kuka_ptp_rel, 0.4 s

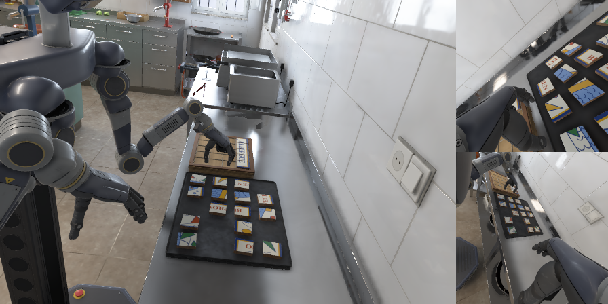R joints 102 61 -37 127 112 -114 -17, 243 -318 274, 0 0 -100, 74 67 0, 96, tips 15 -12 123, 21 106 124, 4 106 125, -13 107 122, -28 104 102. L joints 36 16 -10 111 16 -91 -18, 453 333 80, 0 1 -100, -100 -3 0, 72, tips 15 -3 124, 24 -90 125, 7 -91 125, -10 -40 66, -22 -39 59. Torso joints 591. Base. Camera 434 -831 715, 4 89 -45, 99 2 12

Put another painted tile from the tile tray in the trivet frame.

L: PTP_REL {A1 2.12, A2 0.79, A3 -0.11, A4 -0.98, A5 14.59, A6 -7.98, A7 -20.33}
L: GRIP(71.8)
